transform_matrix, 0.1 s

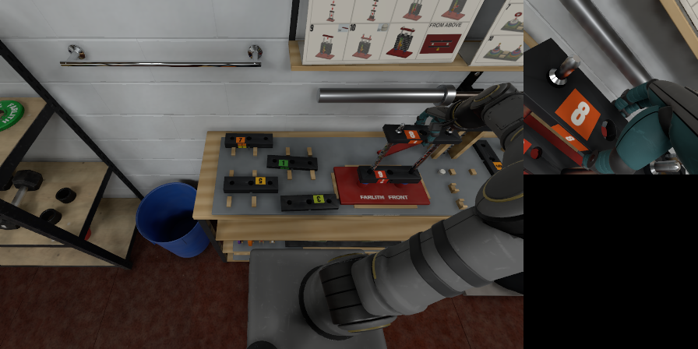R 458 -287 297, -2 -5 -100, 100 -6 -2, 45, tips 13 10 104, 18 64 105, 3 72 106. Base. Head 0 57. Camera 11 156 787, 54 0 -84, 0 -100 0
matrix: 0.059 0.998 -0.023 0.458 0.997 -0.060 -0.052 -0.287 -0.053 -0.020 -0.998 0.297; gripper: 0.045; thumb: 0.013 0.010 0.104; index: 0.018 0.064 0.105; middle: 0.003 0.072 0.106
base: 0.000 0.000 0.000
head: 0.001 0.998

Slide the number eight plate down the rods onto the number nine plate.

matrix: 0.066 0.997 -0.042 0.458 0.994 -0.070 -0.081 -0.286 -0.084 -0.036 -0.996 0.281; gripper: 0.031; thumb: 0.014 0.051 0.090; index: 0.017 0.042 0.099; middle: 0.004 0.053 0.102
